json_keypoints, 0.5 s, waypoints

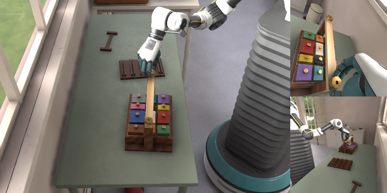R 536 -381 182, 0 -1 -100, 99 16 -1, 29, tips 15 25 124, 24 69 126, 6 69 126, -10 40 65, -22 40 58. Base. Camera 1321 266 1030, -54 -47 -70, -66 75 0
{"arm": {"points": [536.6, -379.8, 302.3, 511.9, -384.8, 182.5, 560.3, -376.9, 182.2], "thumb": [14.8, 24.7, 124.5], "index": [23.5, 68.6, 125.7], "middle": [5.8, 68.8, 125.6], "ring": [-9.7, 40.3, 64.8], "little": [-21.8, 40.0, 58.0]}, "base": [0.0, 0.0, 0.000]}

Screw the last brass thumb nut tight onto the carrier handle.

{"arm": {"points": [537.1, -381.1, 302.8, 527.2, -397.8, 182.8, 546.7, -364.0, 182.8], "thumb": [14.8, 29.7, 124.5], "index": [23.5, 62.6, 125.7], "middle": [5.8, 62.8, 125.6], "ring": [-9.7, 40.4, 64.9], "little": [-20.9, 39.0, 59.7]}, "base": [-0.1, -0.1, 0.000]}
